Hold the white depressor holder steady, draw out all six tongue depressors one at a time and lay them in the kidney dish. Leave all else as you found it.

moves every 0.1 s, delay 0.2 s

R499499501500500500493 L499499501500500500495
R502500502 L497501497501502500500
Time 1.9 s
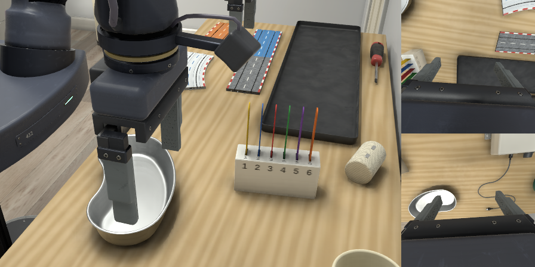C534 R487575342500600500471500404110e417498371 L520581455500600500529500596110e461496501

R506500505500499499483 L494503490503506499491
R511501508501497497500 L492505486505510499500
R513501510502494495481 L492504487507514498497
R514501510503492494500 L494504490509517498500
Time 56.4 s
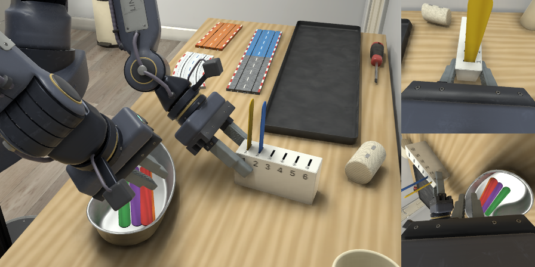C534 R485605382545574550434565462012e406503356 L522617404575556465457500410044e465515461

R511490503494486486500
R511490503494487486500
R511490504494486487500
R512490503494486487500
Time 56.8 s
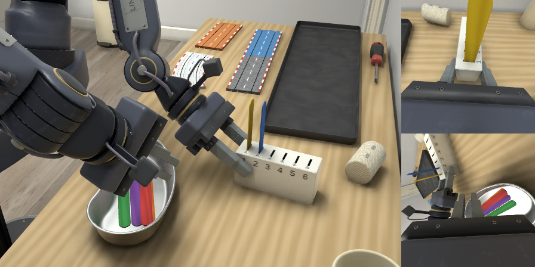C534 R490601382548570553456571445012e405505354 L522617404575556465457500410044e465515461

R512490504495487486500
R511491504495487486500
R511491504494487487500
R512491504494486487500
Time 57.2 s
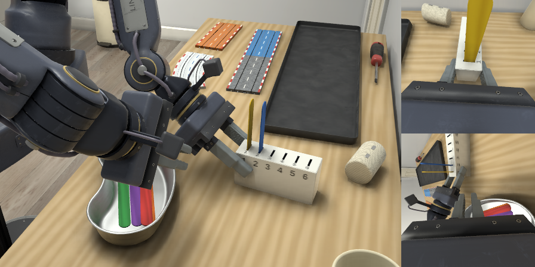C534 R495597383551565557482572433012e405508351 L522617404575556465457500410044e465515461

R512492505494486486500
R512493505494486486500
R512493505494486486500
R512492504494487486500
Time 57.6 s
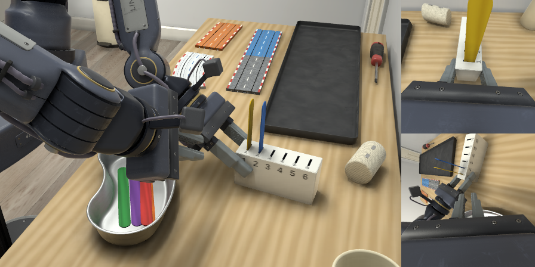C534 R500594385551561561509567426012e407512347 L522617404575556465457500410044e465515461

R511493505494487487500
R511493506494487487500
R512493507494486486500
R512494506494486486500
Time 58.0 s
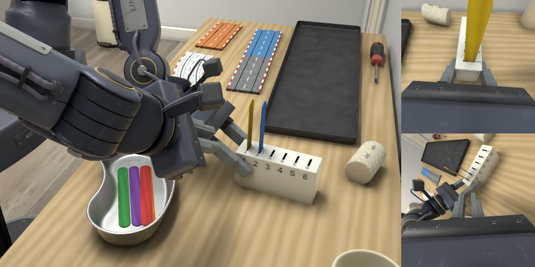C534 R505592386550557566536556425012e410517345 L522617404575556465457500410044e465515461

R512495506494486486500
R511495507495487487500
R511494507494486487500
R511495508494487487500
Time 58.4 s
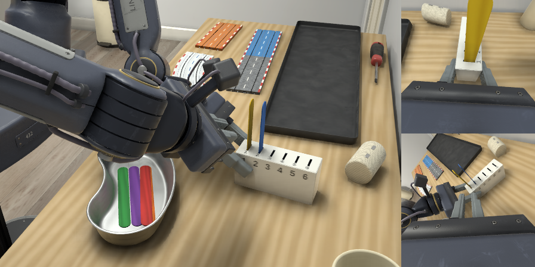C534 R511590388547553571560540431012e413522342 L522617404575556465457500410044e465515461

R512496508494487486500
R511497508494487486500
R510496509494486486500
R510497511494486487500
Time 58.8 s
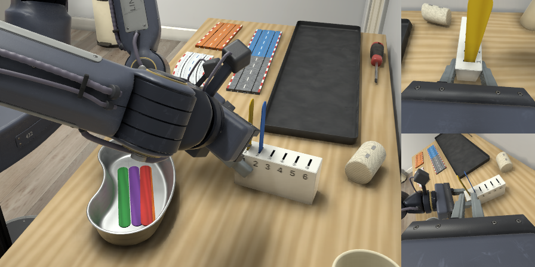C534 R515588391543551575578521441012e418528341 L522617404575556465457500410044e465515461

R511497513495487487500
R511499515496490490500
R509500515497494494500
R505499511498497497500
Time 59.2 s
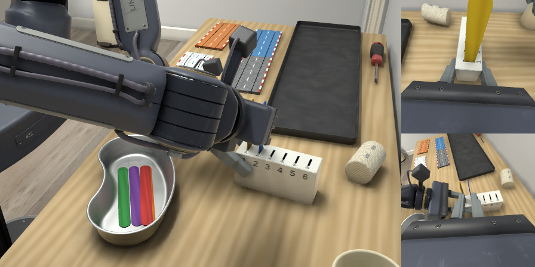C534 R520588395537550578589503455012e424533342 L522617404575556465457500410044e465515461

hold
hold
hold
R503504507
R506508513
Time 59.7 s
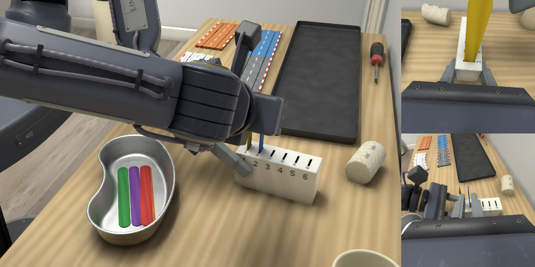C534 R522588398537550578591500458012e426533343 L522617404575556465457500410044e465515461

R506508514
R504505511
R502503507
R501501504
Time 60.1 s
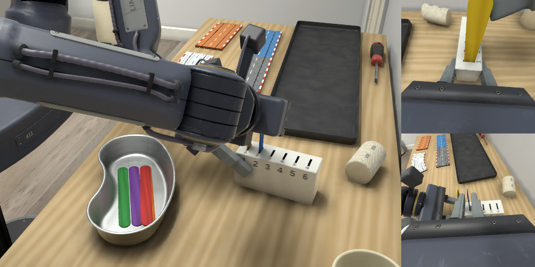C534 R524590402537550578591500458012e429535344 L522617404575556465457500410044e465515461

R500500502
hold
R499499501500500500488
hold
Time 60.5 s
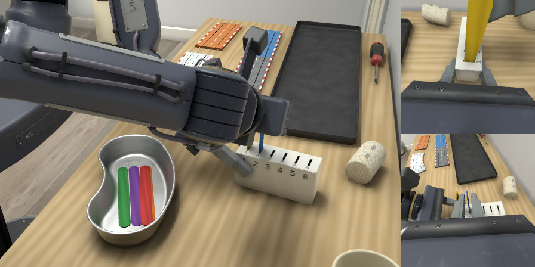C534 R525591403537550578591500458012e430535345 L522617404575556465457500410044e465515461

hold
hold
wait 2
R500491501
R500481501
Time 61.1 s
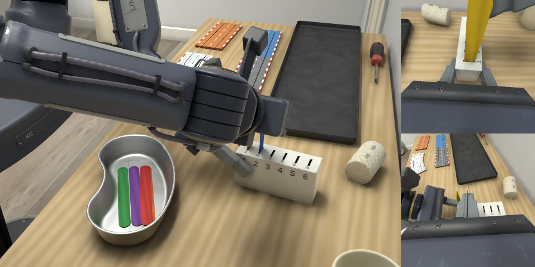C534 R525591403537550578591500458000e430535345 L522617404575556465457500410044e465515461

R499470502
R498464500
R494464489
R489471477500502501500
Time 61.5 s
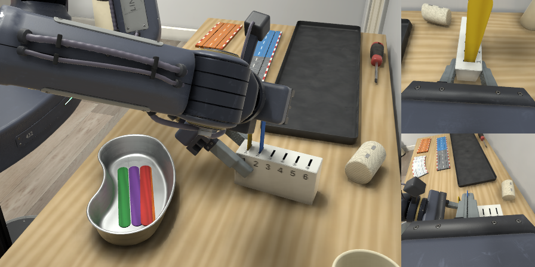C534 R525583403537550578591500458000e428530346 L523617404575556465457500410044e465515461

R486487472501506507500
R486498476502510512500
R487506483502512515500
R488506487502514515500
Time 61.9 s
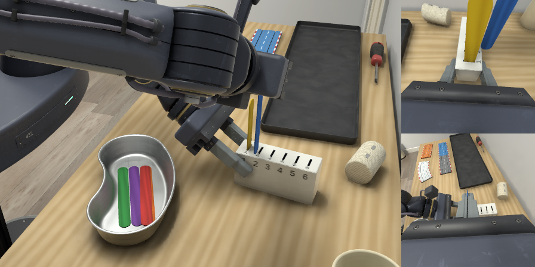C534 R520574394538552577588506453000e421524345 L522617404575556465457500410044e465515461

R489506489502514515500
R488506488502514515500
R488506490503514514500
R488507490503514514500
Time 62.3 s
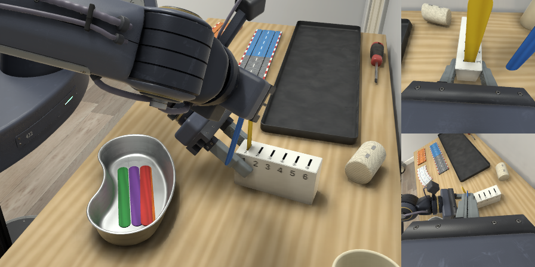C534 R516577388541557571574525438000e416518347 L522617404575556465457500410044e465515461

R488508491502514514500
R487507492502515513500
R486507493503515513500
R486508493503515513500
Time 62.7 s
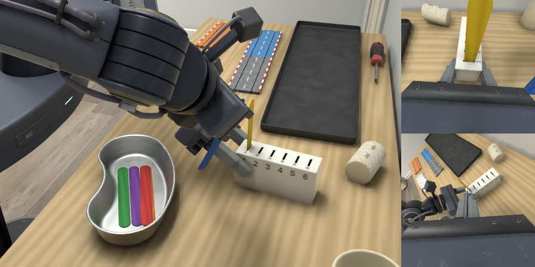C534 R511580384543563565553541426000e412513349 L522617404575556465457500410044e465515461

R486508494503515513500
R486508495503515513500
R485509495504516513500
R486508496504515512500
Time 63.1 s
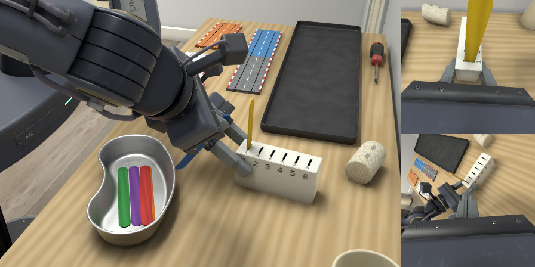C534 R505583381544568559527552419000e409508352 L522617404575556465457500410044e465515461

R486508497504515512500
R485508498504515512500
R484509498504516512500
R485509498504516512500
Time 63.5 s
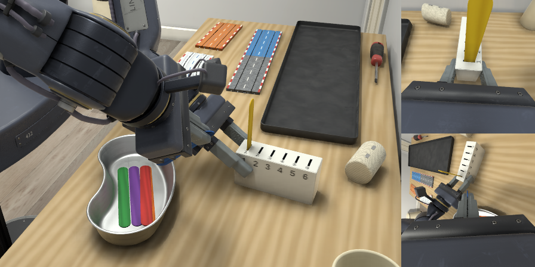C534 R500587379544572554500560420000e406504355 L522617404575556465457500410044e465515461

R485509499505516512500
R485509499505515511500
R485509500506515511500
R485508501506516511500
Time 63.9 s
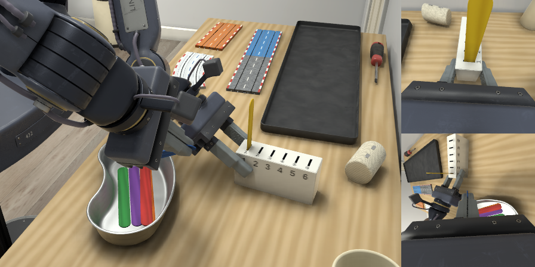C534 R494591378544576549472563428000e404501358 L522617404575556465457500410044e465515461

R485508502506516512500
R485509502506515512500
R485509502506515511500
R485509502506515511500
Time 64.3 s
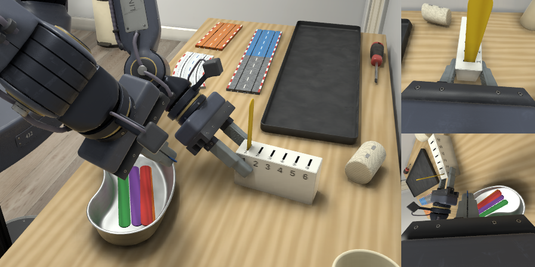C534 R488595378542578546447562443000e403499360 L522617404575556465457500410044e465515461

R485509503507516511500
R486509504508515511500
R486509504508515511500
R486510505508515511500
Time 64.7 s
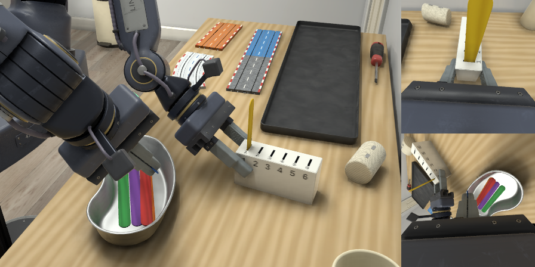C534 R482599378540580545427557463000e403498362 L522617404575556465457500410044e465515461

R485511505508514511500
R485513505508514510500
R488516504506511508500
R491517504504507505500
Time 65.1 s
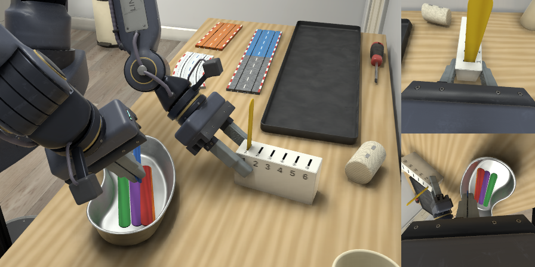C534 R476604380537580547413548486000e403498362 L522617404575556465457500410044e465515461

R495511502502503503500
R498503501501501501500
R499499501
hold
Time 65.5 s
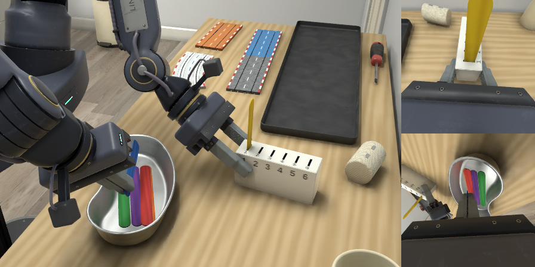C534 R473609381536580548409542496000e405500360 L522617404575556465457500410044e465515461

R499501501
R500512501
R499523501
R499525501
R499518501
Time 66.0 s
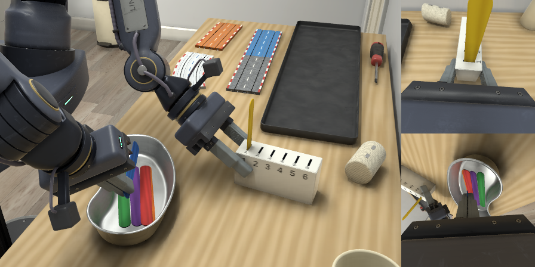C534 R473613381535580548409542496000e408503357 L522617404575556465457500410044e465515461

R500511501
R500506501500500500512
hold
hold
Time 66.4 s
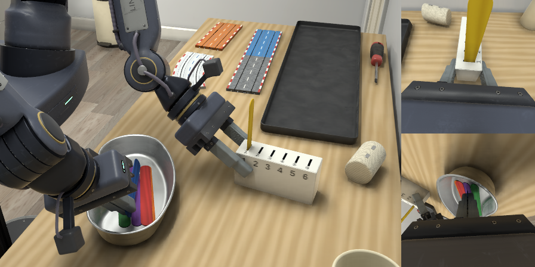C534 R473620381535580548409542497000e410507354 L522617404575556465457500410044e465515461

hold
hold
hold
hold
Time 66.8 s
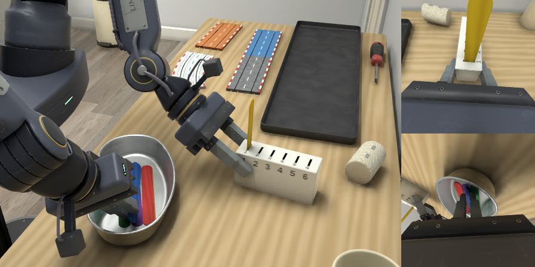C534 R473620381535580548409542497012e410507354 L522617404575556465457500410044e465515461

hold
R501487501499499499500
R504476501499498497500
R507473502497494493500
R509477503495489489500
